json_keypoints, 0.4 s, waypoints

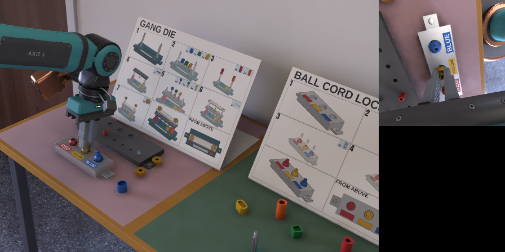R 518 -132 46, -21 7 -98, -93 28 22, 10. Camera -413 -825 837, 77 35 -54, 43 -90 3
{"arm": {"points": [543.4, -140.3, 162.9, 532.2, -135.8, 42.6, 504.5, -127.5, 49.1]}}

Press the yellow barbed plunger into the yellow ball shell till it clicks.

{"arm": {"points": [547.5, -143.0, 147.3, 534.2, -138.7, 27.7, 515.4, -133.1, 31.7]}}
